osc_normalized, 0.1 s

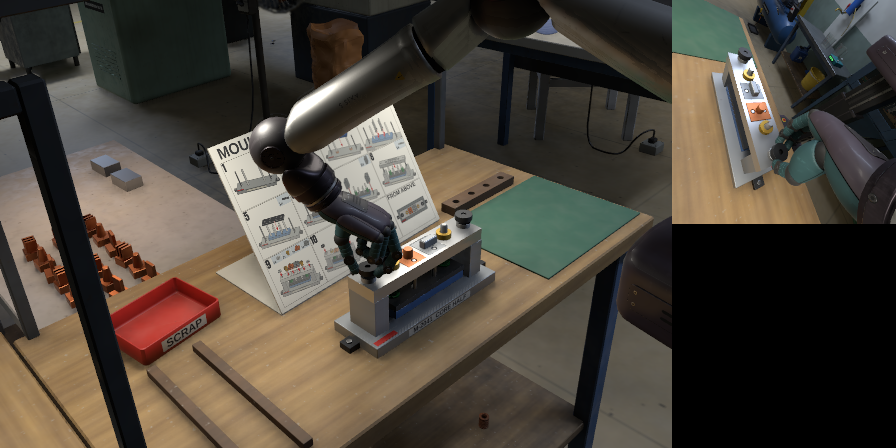R 521 224 129, 0 -1 -100, -56 -83 1, 20, tips 15 27 124, 24 63 125, 6 62 125, -10 43 56, -22 42 51. Base. Camera -212 664 702, 76 -41 -50, -50 -87 -6

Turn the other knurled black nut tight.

[0.002, 0.001, 0.000, 0.003, 0.000, 0.018, 0.89, -0.003, -0.038, 0.016, 0.004, 0.019, 0.007, 0.003, 0.015, 0.008, 0.000, 0.000, 0.000, 0.000, 0.000, 0.000, 0.000, 0.000, 0.000]
